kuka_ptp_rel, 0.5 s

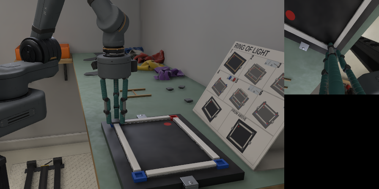R joints -3 87 15 127 -12 44 -35, 244 -273 47, 0 -1 -100, -87 -50 1, 32. Torso joints 718. Base. Camera -425 -749 381, 83 47 -30, 50 -87 0

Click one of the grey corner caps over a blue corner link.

PTP_REL {A1 -0.17, A2 0.08, A3 0.59, A4 0.31, A5 0.25, A6 -1.05, A7 0.42}
GRIP(23.6)
